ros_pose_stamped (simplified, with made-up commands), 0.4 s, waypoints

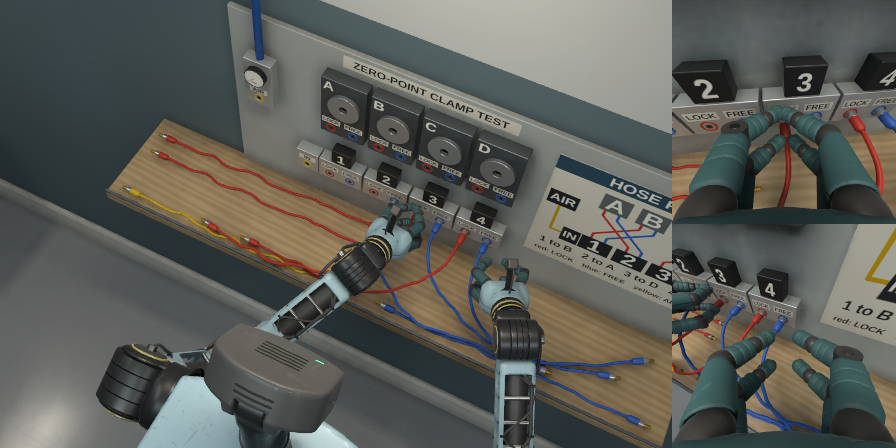R 586 -174 176, 77 35 -53, 41 -91 0, 17, tips 19 -17 131, 19 16 131, -19 17 131, -19 -17 131. L 644 19 145, 91 -13 -39, -14 -99 0, 0, tips 19 2 131, 19 -7 133, -19 -5 132, -19 12 133. Base. Camera -239 -220 1559, 48 22 -85, 44 -90 2
right_pose: {position: {x: 0.5863, y: -0.1737, z: 0.1756}, orientation: {x: -0.855, y: -0.183, z: -0.475, w: 0.103}}
right_gripper: {position: 0.0168}
right_thumb: {thumb_x: 0.0186, thumb_y: -0.0166, thumb_z: 0.1310}
right_index: {index_x: 0.0186, index_y: 0.0164, index_z: 0.1309}
right_middle: {middle_x: -0.0186, middle_y: 0.0169, middle_z: 0.1306}
right_ring: {ring_x: -0.0186, ring_y: -0.0167, ring_z: 0.1311}
left_pose: {position: {x: 0.6444, y: 0.0188, z: 0.1446}, orientation: {x: 0.832, y: -0.059, z: 0.551, w: 0.037}}
left_gripper: {position: 0.0000}
left_thumb: {thumb_x: 0.0186, thumb_y: 0.0018, thumb_z: 0.1311}
left_index: {index_x: 0.0186, index_y: -0.0071, index_z: 0.1330}
left_middle: {middle_x: -0.0186, middle_y: -0.0053, middle_z: 0.1319}
left_ring: {ring_x: -0.0186, ring_y: 0.0116, ring_z: 0.1325}
base: {forward: 0.0000, left: 0.0000, turn_left: 0.000}

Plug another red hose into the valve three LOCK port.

right_pose: {position: {x: 0.5905, y: -0.1738, z: 0.1730}, orientation: {x: -0.856, y: -0.183, z: -0.473, w: 0.103}}
right_index: {index_x: 0.0186, index_y: 0.0166, index_z: 0.1309}
right_middle: {middle_x: -0.0186, middle_y: 0.0173, middle_z: 0.1308}
right_ring: {ring_x: -0.0186, ring_y: -0.0174, ring_z: 0.1316}
left_pose: {position: {x: 0.6357, y: 0.0179, z: 0.1442}, orientation: {x: 0.829, y: -0.057, z: 0.556, w: 0.035}}
left_thumb: {thumb_x: 0.0186, thumb_y: -0.0057, thumb_z: 0.1276}
left_index: {index_x: 0.0186, index_y: 0.0057, index_z: 0.1260}
left_middle: {middle_x: -0.0186, middle_y: 0.0053, middle_z: 0.1260}
left_ring: {ring_x: -0.0186, ring_y: -0.0021, ring_z: 0.1265}
base: {forward: 0.0002, left: 0.0000, turn_left: 0.000}
